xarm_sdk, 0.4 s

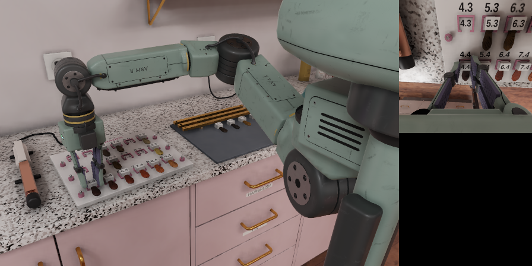R 662 258 37, 0 0 -100, 0 -100 0, 22. Base. Camera 0 416 476, 73 -52 -45, -58 -82 1
arm.set_servo_cartesian([661.7, 258.3, 37.2, 179.9, 0.2, 0.2])
arm.set_gripper_position(153)
base.move(0.0, 0.0, 0.0)

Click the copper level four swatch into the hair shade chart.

arm.set_servo_cartesian([661.8, 258.3, 41.2, 179.9, 0.2, 0.2])
arm.set_gripper_position(259)
base.move(-0.2, -0.1, 0.0)
